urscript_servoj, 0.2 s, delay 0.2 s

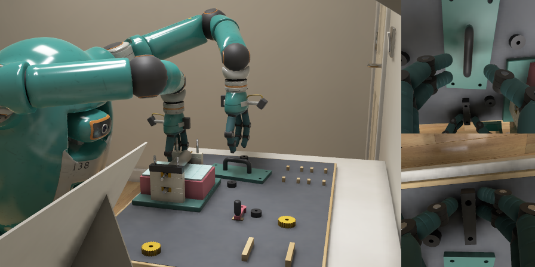R joints 126 -3 -84 85 95 -78 18, 258 232 830, 0 1 -100, -10 100 1, 21, tips 0 -21 145, 12 18 147, -12 17 147. L joints 124 83 -98 120 -78 76 -29, 442 239 901, 0 1 -100, 0 -100 -1, 35, tips 0 27 146, 12 -26 146, -12 -26 146. Torso joints 400. Base. Camera 898 -932 1285, -42 87 -27, 90 43 -2
servoj([2.1929, -0.0558, -1.4701, 1.4803, 1.6501, -1.3566, 0.3158]) # right
rq_move(213) # right
set_thumb([0.000, -0.021, 0.145]) # right
set_index([0.012, 0.018, 0.147]) # right
set_middle([-0.012, 0.017, 0.147]) # right
servoj([2.1638, 1.4399, -1.7051, 2.0989, -1.3621, 1.3238, -0.5095]) # left
rq_move(183) # left
set_thumb([0.000, 0.027, 0.146]) # left
set_index([0.012, -0.026, 0.146]) # left
set_middle([-0.012, -0.026, 0.146]) # left
set_torso([0.400])
set_base([0.000, 0.000, 0.0000])

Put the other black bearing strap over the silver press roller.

rq_move(237) # right
set_thumb([0.000, -0.017, 0.145]) # right
set_index([0.012, 0.011, 0.147]) # right
set_middle([-0.012, 0.010, 0.146]) # right
rq_move(182) # left
set_base([0.000, 0.000, -0.0003])
